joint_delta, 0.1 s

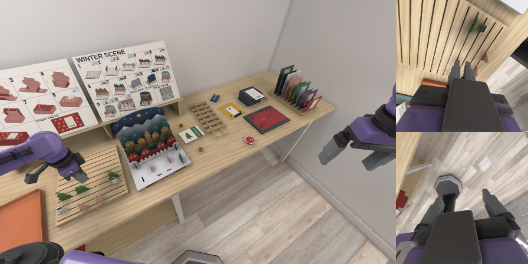R joints 170 65 29 118 -22 -114 75, 400 -320 360, 0 0 -100, 0 -100 0, 94. L joints 48 108 112 116 -64 -81 -5, 342 505 121, 0 0 -100, -62 -79 0, 13. Torso joints 787. Base. Camera 128 12 702, 67 11 -74, 16 -99 0

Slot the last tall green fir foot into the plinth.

R499500500500500500500500 L514523443471492547313500 B500500500
